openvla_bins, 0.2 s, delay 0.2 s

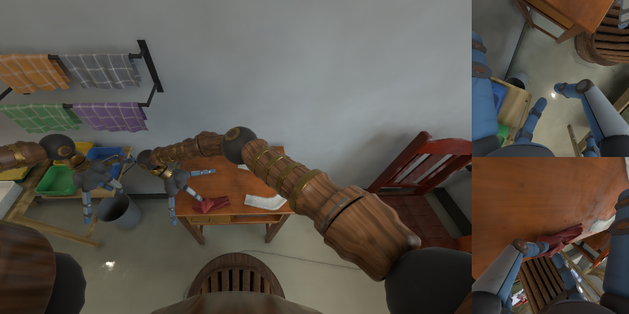R -184 191 873, 58 64 51, 60 9 -80, 18, tips 0 -18 179, 146 0 158, 0 19 179, -146 0 157. L -520 138 787, 8 60 80, 96 17 -23, 28, tips 0 24 179, 146 0 157, 0 -24 179, -144 0 160. Base. Head 0 54. Camera 862, 0 -58 -81

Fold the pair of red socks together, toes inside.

128 128 128 128 128 128 23 128 128 128 128 128 128 128 128 128 128 128 128 128 128 128 128 128 128 37 128 128 128 128 128 128 128 128 128 128 128 128 128 128 128 128 128
